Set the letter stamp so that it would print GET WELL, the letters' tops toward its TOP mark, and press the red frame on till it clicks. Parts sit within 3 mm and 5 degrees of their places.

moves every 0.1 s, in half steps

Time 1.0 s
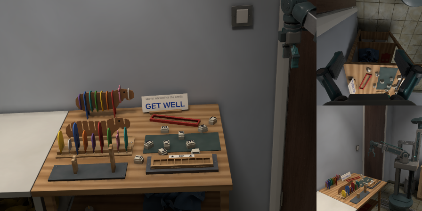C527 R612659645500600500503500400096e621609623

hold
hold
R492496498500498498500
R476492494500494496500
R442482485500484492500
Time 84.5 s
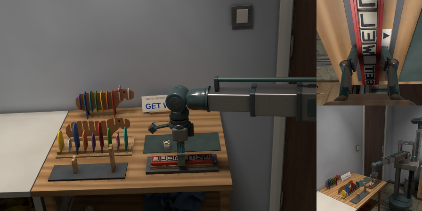C527 R501710572500600500504500600043e525652565

hold
hold
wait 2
R500502500
R500504500
R500506500
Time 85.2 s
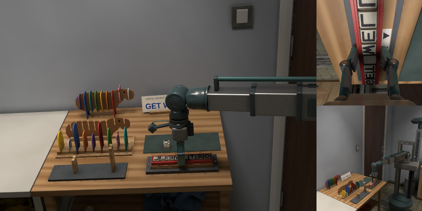C527 R501710572500600500503500600043e525652565

R500502500500500500516
hold
hold
R500502500
hold
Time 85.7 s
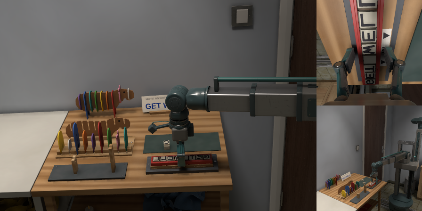C527 R501710572500600500503500600059e525652565

hold
R500498500
R500488500
R498472500
R492444500
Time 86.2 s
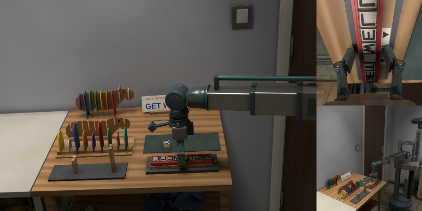C527 R501708572500600500503500600060e525651565

R482418502
R462396501
R444390503
R432402501
R434424501
